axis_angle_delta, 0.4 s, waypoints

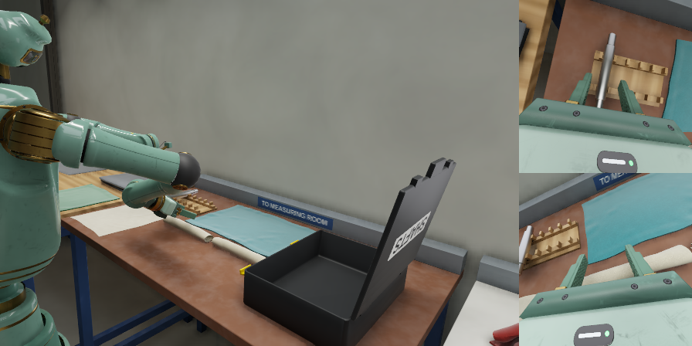R 546 -115 63, 87 -8 -49, -13 -99 -7, 69. L 669 130 99, 57 1 -82, 0 -100 -1, 48. Base. Camera -206 -1066 509, 75 62 -24, 65 -76 4

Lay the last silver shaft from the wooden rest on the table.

right position: -4.4 2.7 0.4; rotation: 0.48 0.47 -0.74 19.6; gripper: 6.5
left position: 0.8 -0.1 -1.5
base: 0.0 0.0 0.0
